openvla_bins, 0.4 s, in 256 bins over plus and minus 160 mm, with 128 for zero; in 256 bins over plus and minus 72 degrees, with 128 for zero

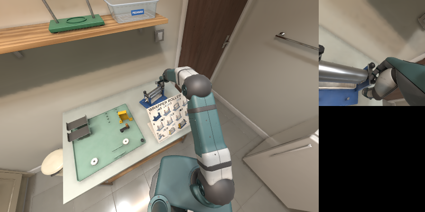R 24 -170 931, 0 60 80, -22 -78 59, 17, tips 15 22 125, 16 63 124, 6 44 74. Base. Camera 803, 0 -60 -80

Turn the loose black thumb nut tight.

130 123 131 128 129 128 62 128 128 128 128 131 128 128 128 128 128 128 128
